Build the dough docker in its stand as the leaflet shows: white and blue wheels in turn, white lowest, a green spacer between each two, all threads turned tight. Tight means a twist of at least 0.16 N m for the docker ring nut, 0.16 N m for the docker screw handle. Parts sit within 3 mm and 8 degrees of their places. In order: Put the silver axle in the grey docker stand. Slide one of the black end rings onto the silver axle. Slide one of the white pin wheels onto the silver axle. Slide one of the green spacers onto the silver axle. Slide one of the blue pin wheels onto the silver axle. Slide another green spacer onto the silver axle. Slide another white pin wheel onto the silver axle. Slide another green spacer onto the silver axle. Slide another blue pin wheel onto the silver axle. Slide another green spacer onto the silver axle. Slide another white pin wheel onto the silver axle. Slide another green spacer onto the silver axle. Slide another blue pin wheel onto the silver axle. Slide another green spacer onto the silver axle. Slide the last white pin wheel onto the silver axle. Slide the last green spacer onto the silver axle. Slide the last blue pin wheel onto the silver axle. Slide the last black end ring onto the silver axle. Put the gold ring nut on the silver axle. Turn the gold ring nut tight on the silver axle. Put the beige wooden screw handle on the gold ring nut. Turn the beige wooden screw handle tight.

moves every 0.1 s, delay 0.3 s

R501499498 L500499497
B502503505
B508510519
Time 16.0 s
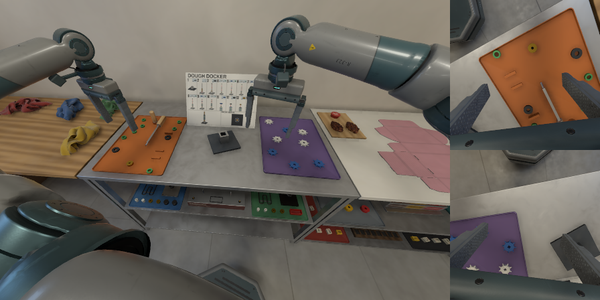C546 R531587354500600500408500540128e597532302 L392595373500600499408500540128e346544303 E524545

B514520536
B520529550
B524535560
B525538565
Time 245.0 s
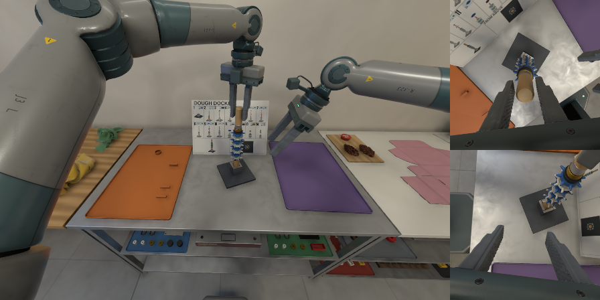C541 R536588355458591507515500599074e631531299 L507571378500600500594500467038e438506327 E501540

L499499498500429500500
L499498498501439500500
L499499499501453500500
L498499499500472500500
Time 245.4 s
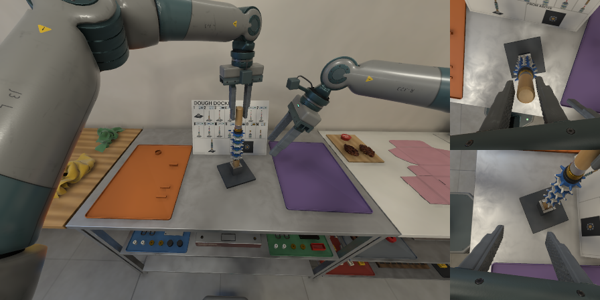C541 R536588355458591507515500599074e631531299 L507571378500600500586500550038e441501324 E501540

L498499499
L498499499500496500500
hold
hold
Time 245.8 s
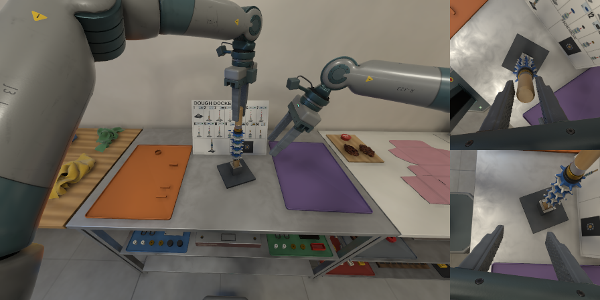C541 R536588355458591507515500599074e631531299 L507571378500600500550500587038e442499322 E501540

hold
L499499498500500499481
hold
hold
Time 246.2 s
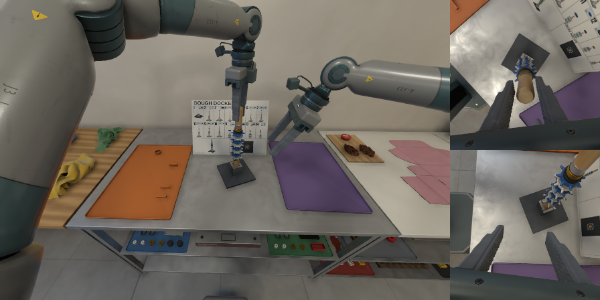C541 R535588355458591507515500599074e631531299 L507571378500600500548500588038e442499322 E501540

L499499499500500500500
L499499499500500500492
hold
L499499498500506500500
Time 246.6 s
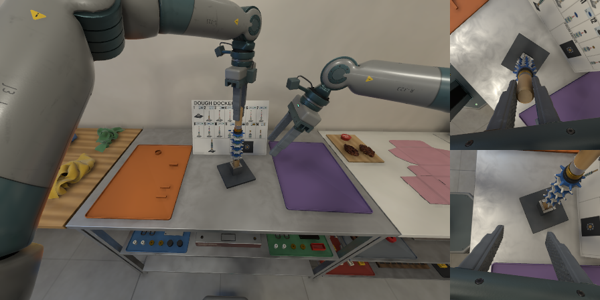C541 R536588355458591507515500599074e631531299 L507571378500600500548500588026e442499322 E501540

L499499498500517500500
L499499498500534500500
L498499499500550500500
L498499499500562500500
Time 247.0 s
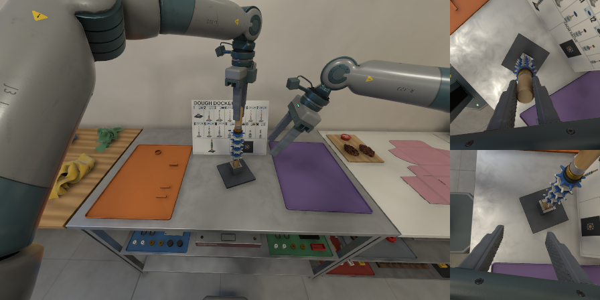C541 R536588355458591507515500599074e631531299 L507571378500600500554500584026e442499322 E501540

L498499499500567500500
L499499498500569500500
L498499498500569500500e499516510
L498499498500570501500
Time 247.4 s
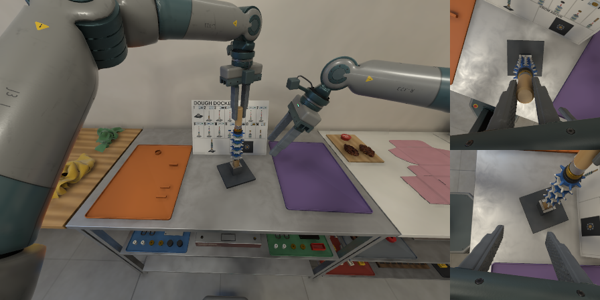C541 R535588355458591507515500599074e631531299 L507571378500600501595500533026e439503325 E501540

L498499498500570501500
L498499499500570501500
L498499499500569501500
L498499499500569501500
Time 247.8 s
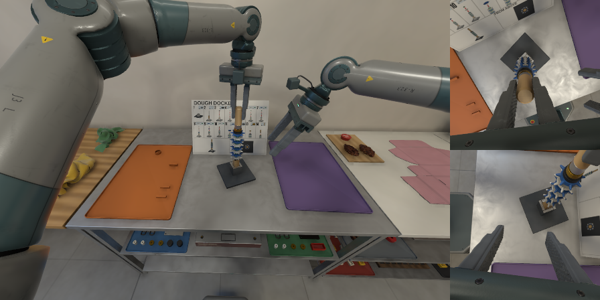C541 R535588355458591507515500599074e631531299 L507571378501600501588500452026e437508328 E501540

L498499499500570501500e504513506
L498499499500570502500
L498499498501570502500
L498499498501570501500
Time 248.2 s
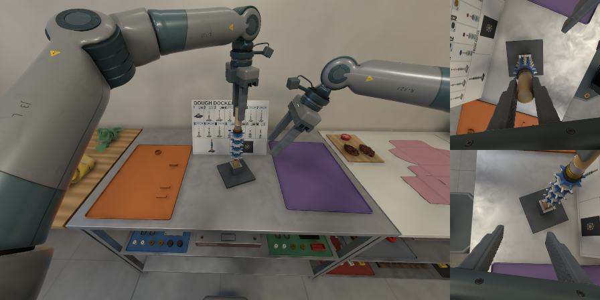C541 R536588355458591507515500599074e631531299 L507571378501600500524500403026e436513330 E501540

L498499499501570501500
L498499499501570501500
L499499499501570501500
L499499499501563501500
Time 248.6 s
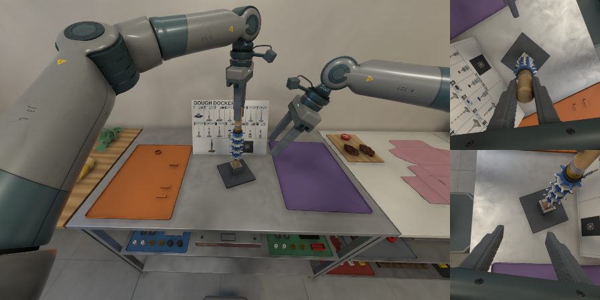C541 R535588355458591507515500599074e631531299 L507571378501600500444500417026e435517332 E501540

L499499499501552501500
L498499499501536501500
L498498499501521500500
hold
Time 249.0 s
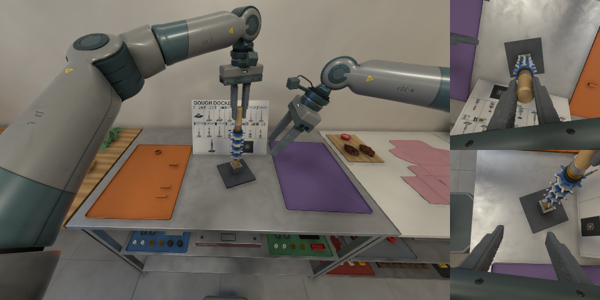C541 R535588355458591507515500599074e631531299 L507571378500600500402500478026e436521333 E501540

L498498499500503500500
hold
hold
L499498498500499500500
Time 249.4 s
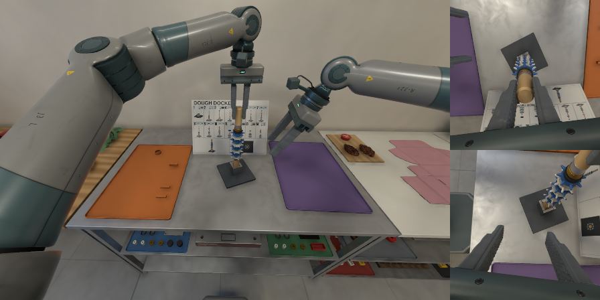C541 R535588355458591507515500599074e631531299 L507571378500600500400500496026e436521334 E501540

L499498498500497500500e504497499
L499498498500495500500
L499498498500495500500
L498498498500496500500
hold
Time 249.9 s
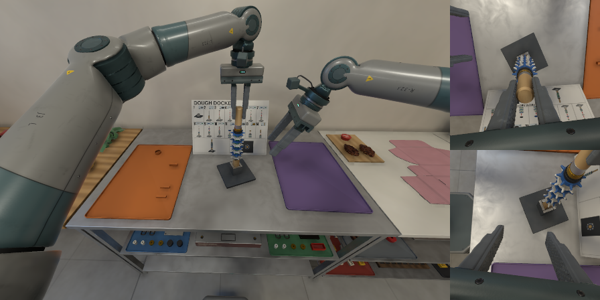C541 R535588355458591507515500599074e631531299 L507571378500600500400500493026e436520333 E501540

hold
hold
hold
hold
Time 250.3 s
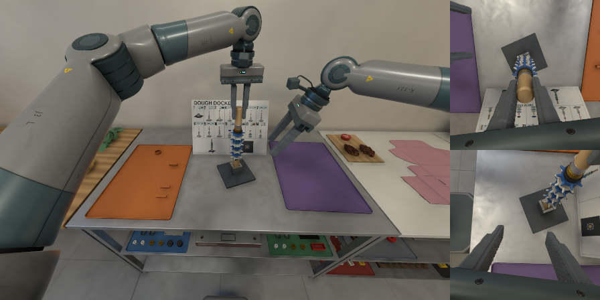C541 R536588355458591507515500599074e631531299 L507571378501600501401501489026e436520333 E501540

hold
hold
hold
L499497498500500500518
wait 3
L499496499
L498490499
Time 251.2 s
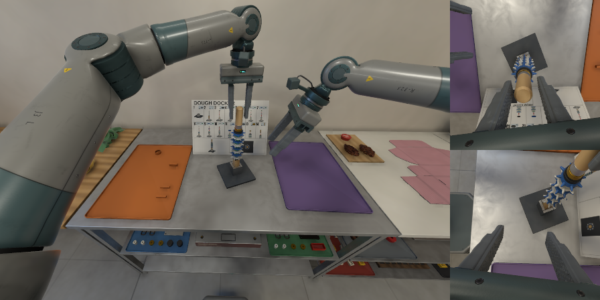C541 R536588355458591507515500599074e631531299 L507571378501600501401501489044e436520333 E501540

L499478496
L501466490
L502462477
L503467461500499500500
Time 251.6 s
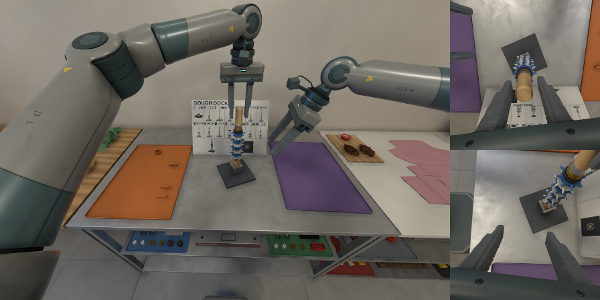C541 R536588355458591507515500599074e631531299 L507569378500600500401500489044e436518333 E501540

L499480446
L494496434
L484510429500499500500e461494495
L472519429499498500500
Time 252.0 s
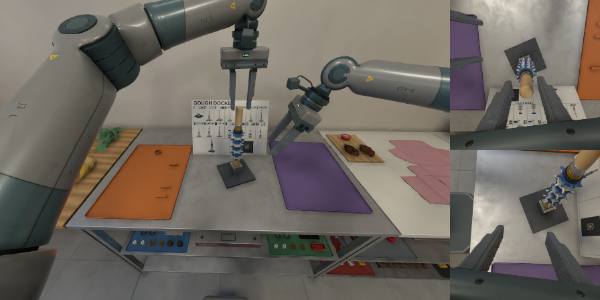C541 R535588355458591507515500599074e631531299 L508558370500600501401501489044e434511330 E501540

L459522435
L448524443
L442523453498499500500
L441522464e440513488
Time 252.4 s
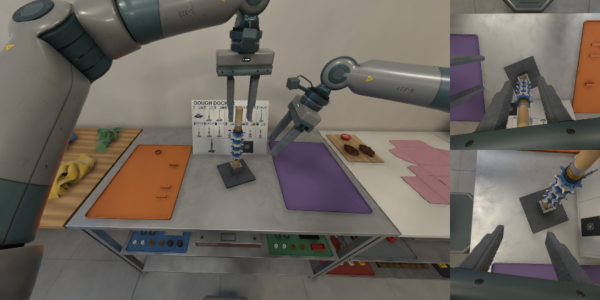C541 R535588355458591507515500599074e631531299 L503561347500600502401500487044e418510328 E501540

L449517475498499500500
L461512484
L475507491
hold
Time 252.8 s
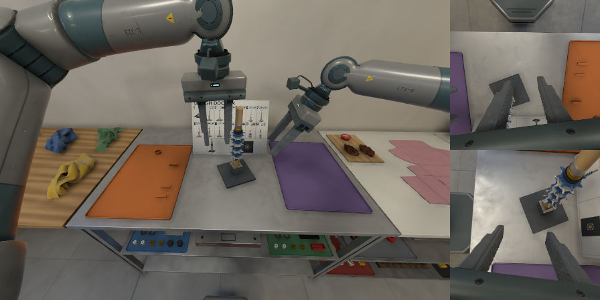C541 R536588356458591507515500599074e632531299 L484569332500600502401501486044e398513324 E501540

hold
hold
hold
hold
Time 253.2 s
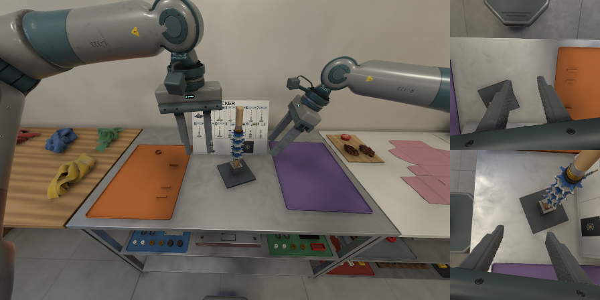C541 R536588356458591507515500599074e632531299 L476571329501600500401501486044e392515322 E501540

hold
hold
L499500499
hold
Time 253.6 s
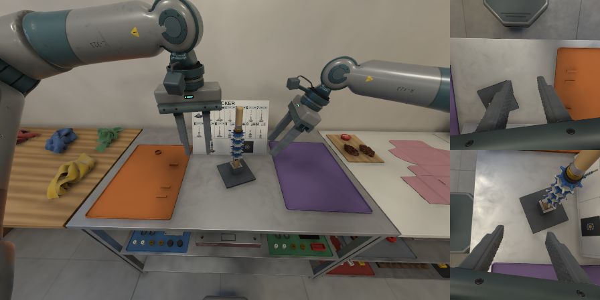C541 R536588356458591507515500599074e631531299 L476571329500600500401500486044e392515322 E501540

hold
hold
hold
hold
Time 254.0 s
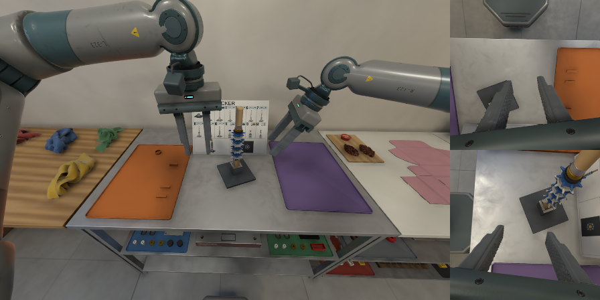C541 R536588356458591507515500599074e631531299 L476571329500600500401500486044e392515322 E501540

hold
hold
hold
hold
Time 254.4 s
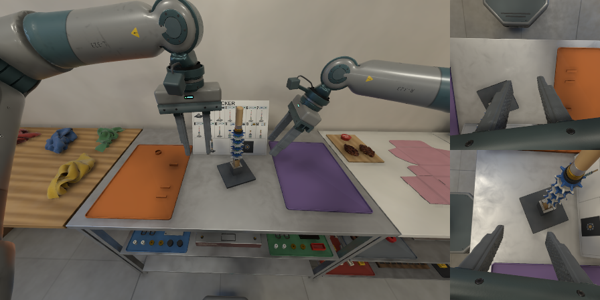C541 R536588356458591507515500599074e631531299 L476571329500600500401500486044e392515322 E501540

done
